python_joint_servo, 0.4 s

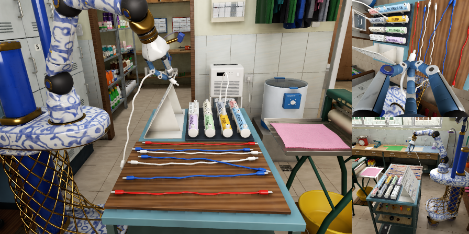R joints 23 22 -7 80 34 79 76, 552 -112 1172, 26 45 -86, -31 -80 -51, 0, tips 0 -8 148, 5 3 146, -8 6 148. Torso joints 563. Base. Camera 697 -936 1345, -14 92 -37, 99 13 -4
arm.servo_j([0.400, 0.384, -0.114, 1.405, 0.597, 1.385, 1.334])
arm.gripper.move(0.000)
arm.move_thumb(0.000, -0.008, 0.148)
arm.move_index(0.005, 0.003, 0.146)
arm.move_middle(-0.008, 0.006, 0.148)
torso.move(0.563)
base.move(0.000, 0.000, 0.000)

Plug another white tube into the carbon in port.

arm.servo_j([0.318, 0.160, -0.090, 1.581, 0.609, 1.519, 1.590])
arm.move_thumb(0.000, 0.000, 0.144)
arm.move_index(-0.002, -0.001, 0.143)
arm.move_middle(0.002, -0.001, 0.142)
